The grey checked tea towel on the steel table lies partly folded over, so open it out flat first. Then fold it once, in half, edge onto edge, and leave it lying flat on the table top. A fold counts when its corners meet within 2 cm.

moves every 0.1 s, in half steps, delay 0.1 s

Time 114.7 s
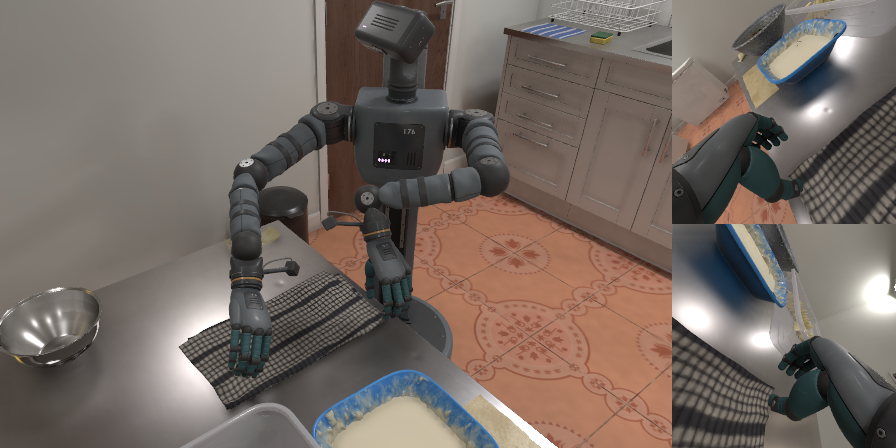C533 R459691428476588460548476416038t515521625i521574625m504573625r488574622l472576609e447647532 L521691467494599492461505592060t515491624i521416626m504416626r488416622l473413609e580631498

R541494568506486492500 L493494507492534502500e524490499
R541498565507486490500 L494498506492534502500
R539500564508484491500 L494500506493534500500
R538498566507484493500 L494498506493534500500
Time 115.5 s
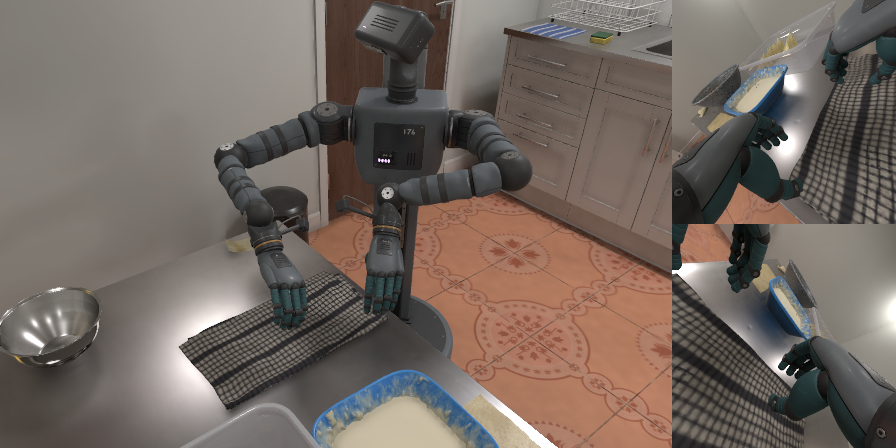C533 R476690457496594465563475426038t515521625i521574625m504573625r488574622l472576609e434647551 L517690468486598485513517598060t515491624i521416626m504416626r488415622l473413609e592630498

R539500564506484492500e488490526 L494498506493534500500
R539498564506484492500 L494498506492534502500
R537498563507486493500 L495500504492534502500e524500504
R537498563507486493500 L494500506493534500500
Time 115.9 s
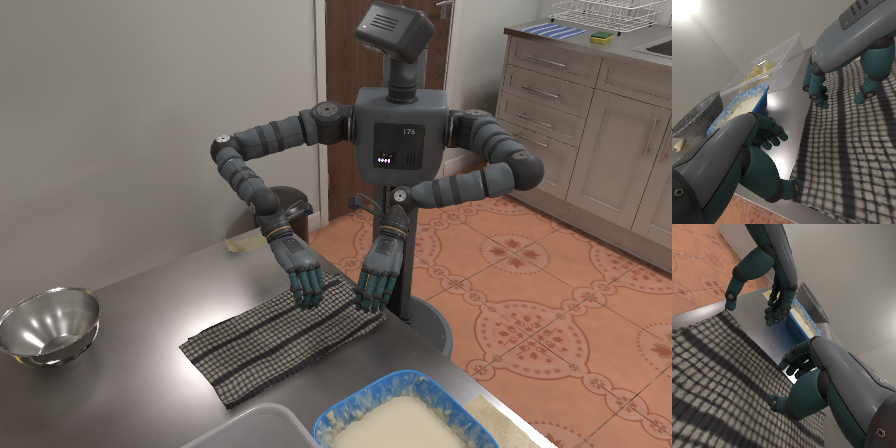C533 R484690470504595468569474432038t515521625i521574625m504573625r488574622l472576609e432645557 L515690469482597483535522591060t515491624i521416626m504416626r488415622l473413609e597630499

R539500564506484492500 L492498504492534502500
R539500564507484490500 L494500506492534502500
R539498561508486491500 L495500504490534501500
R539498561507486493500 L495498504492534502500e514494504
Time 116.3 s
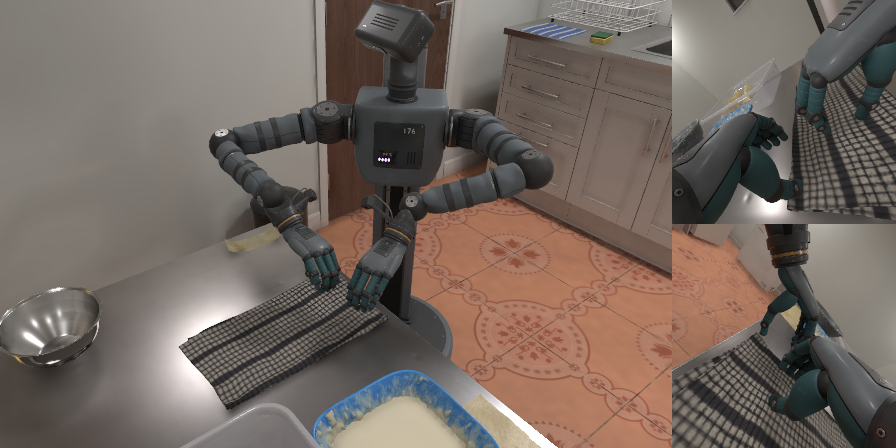C533 R493690485514596475575473440038t515521625i521574625m504573625r488574622l472576609e429644564 L512690470477596482560529575060t515491624i521416626m504416626r488415622l473413609e603630500

R539502564506486492500 L494500506493534500500
R539504564506486492500 L494500506493534500500
R535510559504486493500 L495508504493530500500
R534518554504488493500 L495514504494524501500
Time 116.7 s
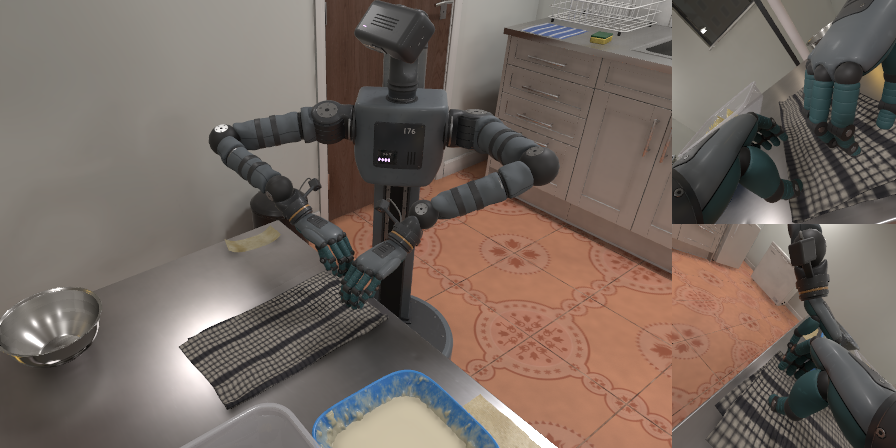C533 R501691499522595480579470447038t515521625i521574625m504573625r488574622l472576609e428643570 L511691471473595483577532555060t515491624i521416626m504416626r488415622l473413609e605628500

R530522546503492495500 L495518504496520502500
R523520537502494497500 L495514504496516502500
R513512523 L499508502497508501500
hold
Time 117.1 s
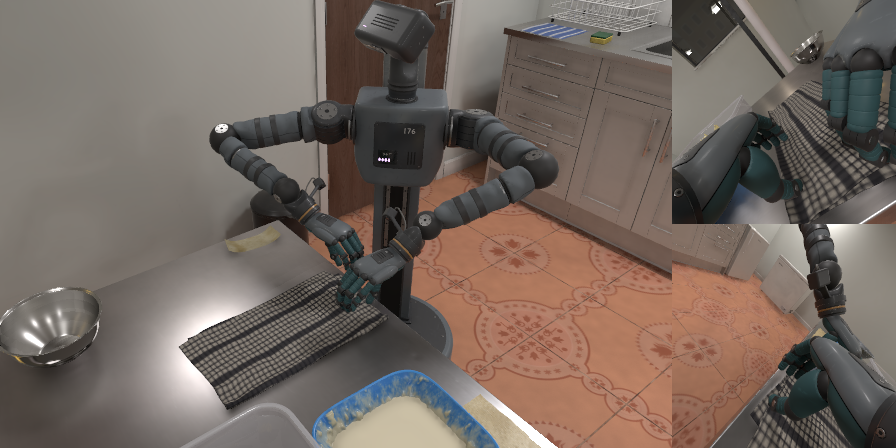C533 R506695507526595483581469450038t515521625i521574625m504573625r488574622l472576609e428644572 L509694471470594484582534545060t515491624i521416626m504416626r488415622l473413609e605630500

L503500502
hold
hold
hold
R501500498 L502498501
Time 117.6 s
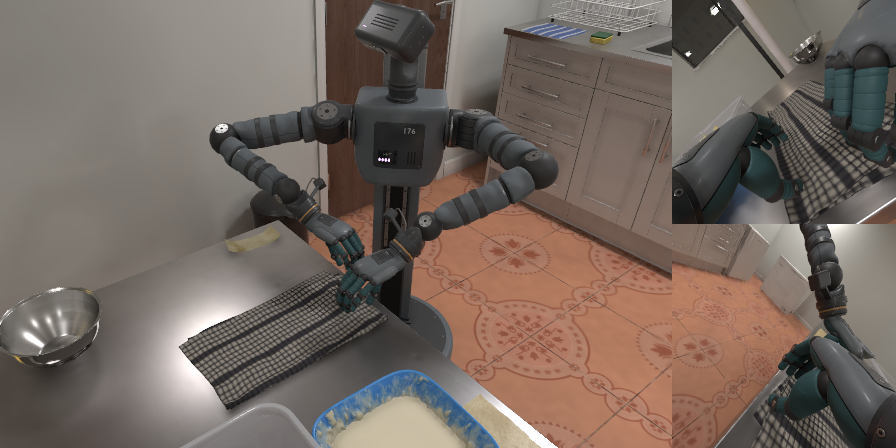C533 R506695507526595483581469450038t515521625i521574625m504573625r488574622l472576609e428644572 L509694471470594484582534545060t515491624i521416626m504416626r488415622l473413609e605630500

R501502496 L500498500
hold
hold
hold
R502512501502498501500 L499512504
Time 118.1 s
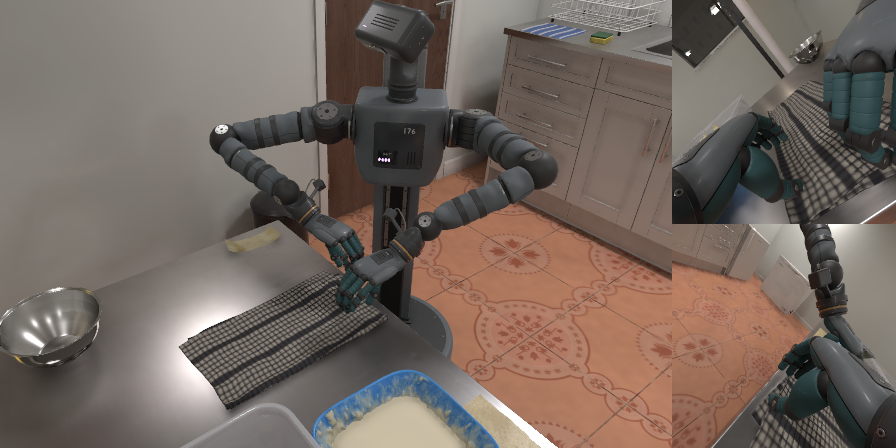C533 R506695506526595483581469450038t515521625i521574625m504573625r488574622l472576609e428644571 L509694471470594484582534545060t515491624i521416626m504416626r488415622l473413609e604630500

R502524501 L497528505
R502528501501498498500 L498532503
R501528503 L501526503
R501522503 L503520502
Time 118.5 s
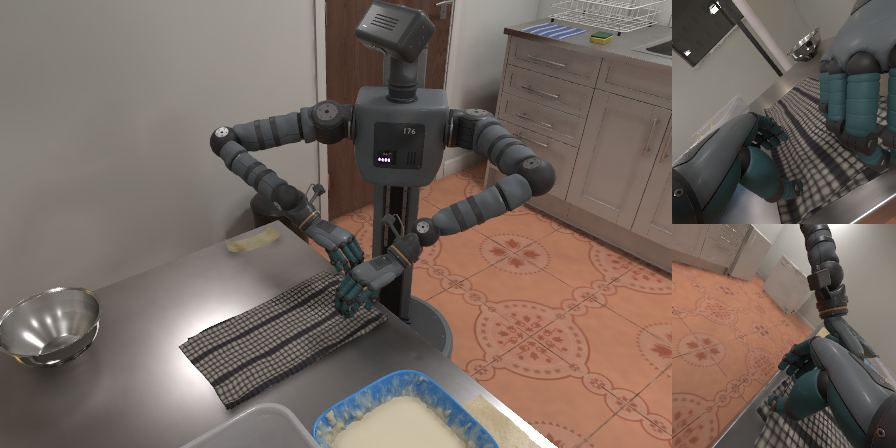C533 R506700506527595485582469451038t515521625i521574625m504573625r488574622l472576609e428646570 L509699471470594484582534545060t515491624i521416626m504416626r488415622l473413609e604635500

R502514501 L503514502
hold
R503504502 L502502501
Rt499499500 L504502498
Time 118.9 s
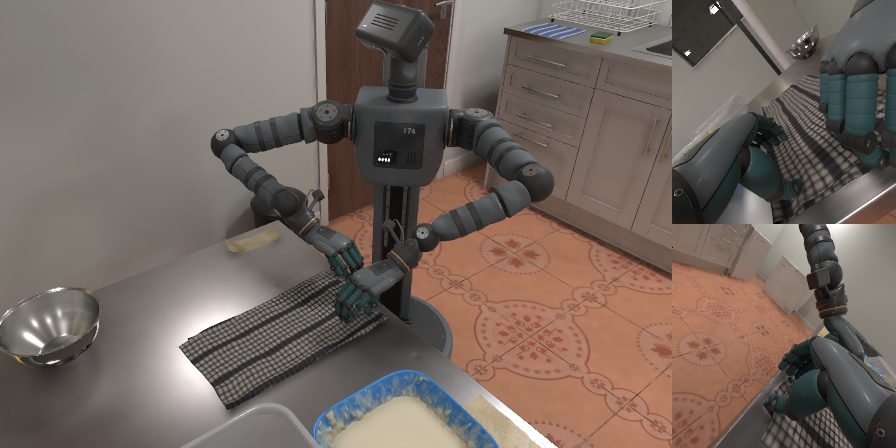C533 R506703506527595484581469451037t515521625i521574625m504573625r488574622l472576609e429647570 L509701471470594484582534545059t515490624i521416626m504416626r488415622l473413609e604638500

L506502494
R502502501t499497500 L510502492
L514502490t499501500
L515502488
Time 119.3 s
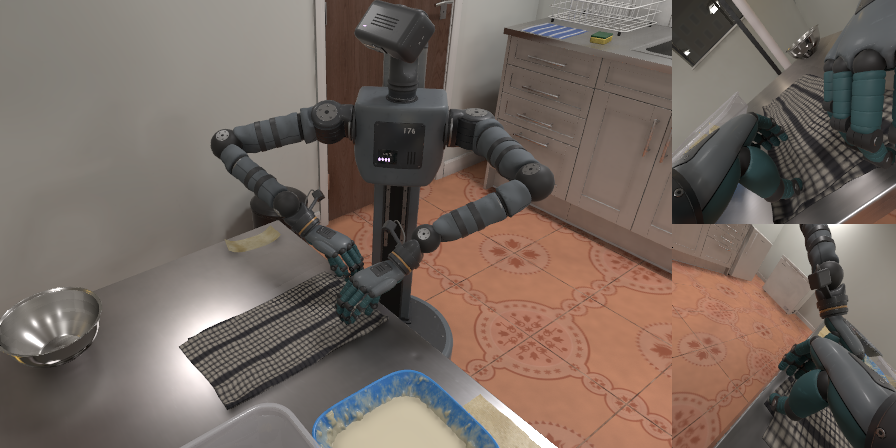C533 R506703506527595485581469451036t515522624i521574625m504573625r488574622l472576609e429647570 L510702470470594484582534545058t516489624i521416626m504416626r488415622l473413609e605637500

Rt500496500 L515502488
L514502490t498503501
L514502490
Rt500495500 L511502491t498504500
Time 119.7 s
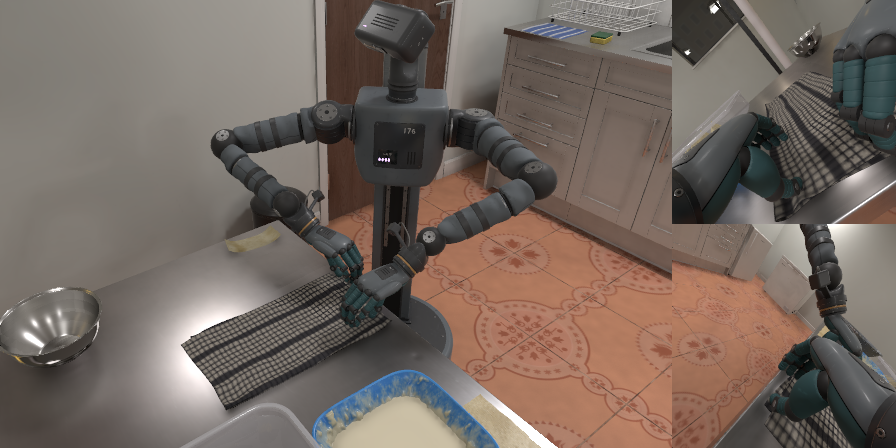C533 R506703506527595484581469451037t515522624i521574625m504573625r488574622l472576609e429647570 L512701468470594484582534545058t516489625i521416626m504416626r488415622l473413609e606636500

Rt500495501 L510504492t497504500
Lt496505499
Rt501495501
hold
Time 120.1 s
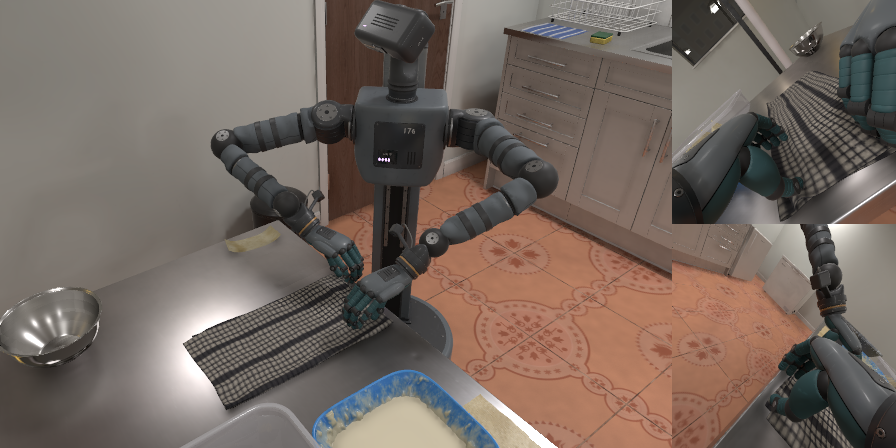C533 R506703506527595484581469451037t514522624i521574625m504573625r488574622l472576609e429647570 L513701467470594484582534545058t516489625i521416626m504416626r488415622l473413609e606636500

Rt501494501
Lt496505500
R501498503
R501486503
R494468498500502500500t502494501
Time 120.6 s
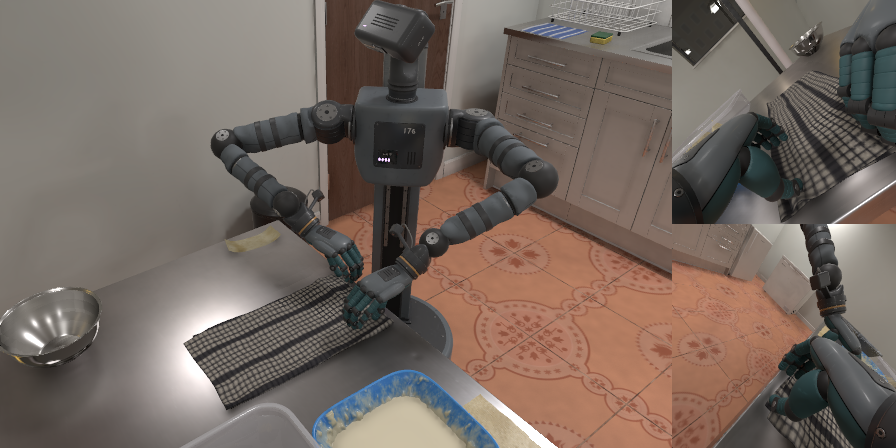C533 R506702506527595485582469451041t515518625i521574625m504573625r488574622l472576609e429646570 L513701466470594484582534545060t514491625i521416626m504416626r488415622l473413609e606636500

R473452482499510502500t501500500
R447448467499518502500t500503499 L504504501
R431462459500524500500t499504499
R423480454502528501500
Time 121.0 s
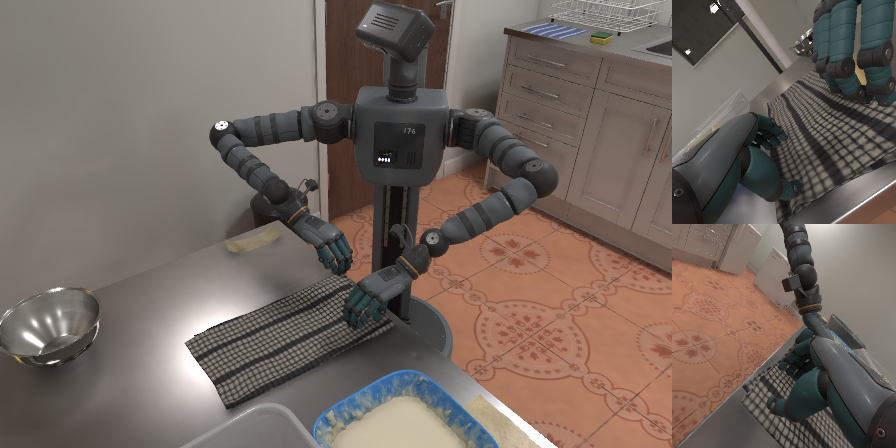C533 R495692500524595481575469441040t516519624i521574625m504573625r488574622l472576609e428642575 L513701466470594484582534545060t513491624i521416626m504416626r488415622l473413609e606636500

R419492452502532501500 Lt500504500
R419498452500534500500t500501500
R421502453500534500500 Lt501503499
R419502452501534503500
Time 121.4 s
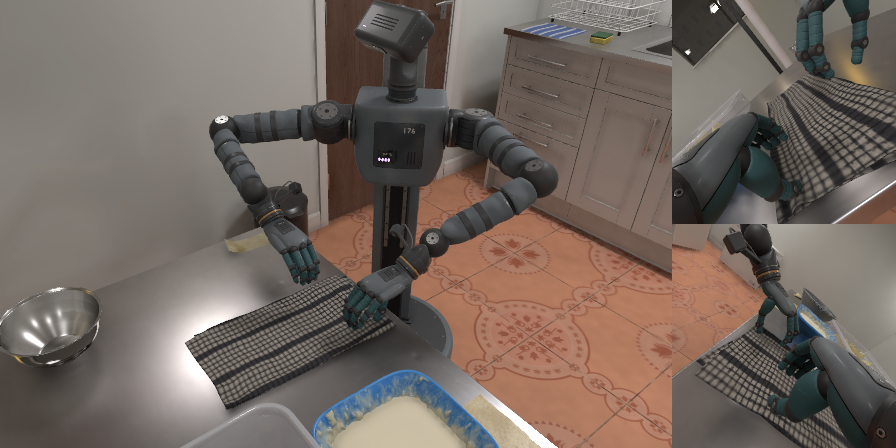C533 R479691490520595477560470426039t515520624i521574625m504573625r488574622l472576609e427640577 L513701466470594484582534545060t513491625i521416626m504416626r488415622l473413609e606636500

R419500452501534503500
R419500452501534503500 Lt501503500
R421500453499534502500
R421500453499534502500
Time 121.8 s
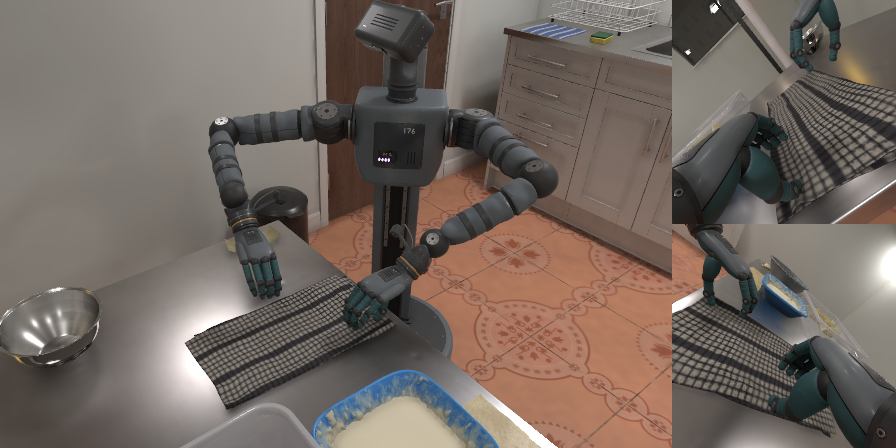C533 R460692479512596474540472413039t515520624i521574625m504573625r488574622l472576609e427641575 L513702466470594484582534545060t514491624i521416626m504416626r488415622l473413609e606636500

R419500452501534503500e503506471 Lt501502501
R419500452501532503500e504506464
R421502453499530502500e505506463 Lt502502501
R423508454500528500500
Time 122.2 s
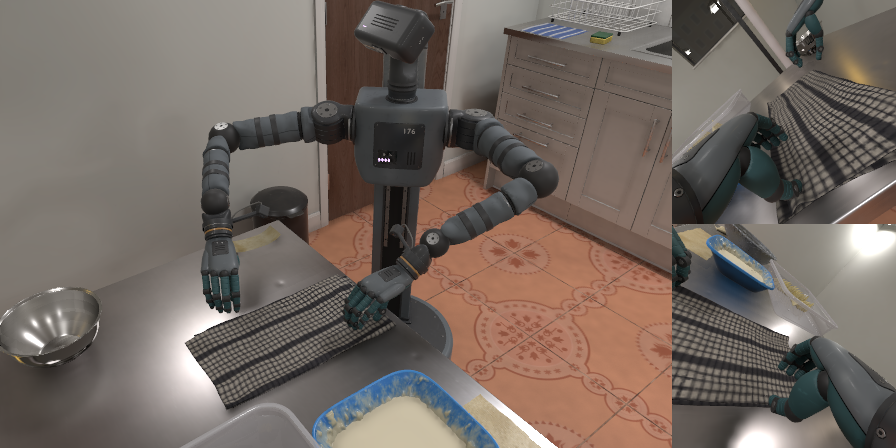C533 R439693466504596472514472405039t515520624i521574625m504573625r488574622l472576609e428642568 L513701466470594484582534545060t514491624i521416626m504416626r488415622l473413609e606636500

R432512458501520503500
R442516464501512503500
R454516472499506502500
R466514480499504502500
